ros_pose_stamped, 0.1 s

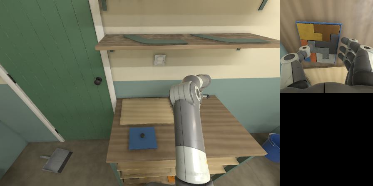R 729 -164 58, 7 -1 -100, -100 5 -7, 87, tips 0 -56 176, 30 54 178, 0 54 178, -30 54 178. Base. Camera 25 169 735, 77 11 -63, 14 -99 0
pose: {position: {x: 0.7286, y: -0.1638, z: 0.0577}, orientation: {x: -0.689, y: 0.724, z: -0.029, w: 0.023}}
gripper: {position: 0.0871}
thumb: {thumb_x: 0.0000, thumb_y: -0.0562, thumb_z: 0.1759}
index: {index_x: 0.0303, index_y: 0.0540, index_z: 0.1781}
middle: {middle_x: 0.0000, middle_y: 0.0542, middle_z: 0.1782}
ring: {ring_x: -0.0303, ring_y: 0.0542, ring_z: 0.1781}
base: {forward: 0.0000, left: 0.0000, turn_left: 0.000}

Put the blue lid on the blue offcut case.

pose: {position: {x: 0.7241, y: -0.1581, z: 0.0791}, orientation: {x: -0.689, y: 0.724, z: -0.015, w: 0.011}}
gripper: {position: 0.0872}
thumb: {thumb_x: 0.0000, thumb_y: -0.0562, thumb_z: 0.1760}
index: {index_x: 0.0303, index_y: 0.0544, index_z: 0.1781}
middle: {middle_x: 0.0000, middle_y: 0.0543, middle_z: 0.1782}
ring: {ring_x: -0.0303, ring_y: 0.0544, ring_z: 0.1781}
